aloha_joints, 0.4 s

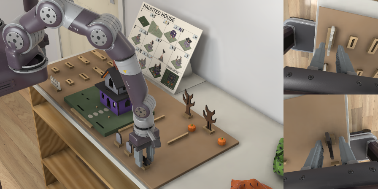R joints 54 53 44 64 0 19 -144, 293 -515 47, -1 0 -100, -100 -1 1, 37. L joints 23 20 69 92 -21 0 -91, 289 283 96, 0 0 -100, 100 1 0, 28. Torso joints 848. Base. Camera -428 -1518 1107, 49 69 -54, 81 -59 -2
[0.397, 0.346, 1.196, 1.603, -0.368, -0.005, -1.591, 0.30, 0.949, 0.919, 0.766, 1.125, -0.009, 0.338, -2.518, 0.40, 0.848, 0.000, 0.000, 0.000]

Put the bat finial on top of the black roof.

[0.396, 0.347, 1.195, 1.603, -0.368, -0.004, -1.590, 0.30, 0.945, 0.915, 0.767, 1.127, -0.010, 0.337, -2.513, 0.40, 0.848, 0.000, 0.000, 0.000]
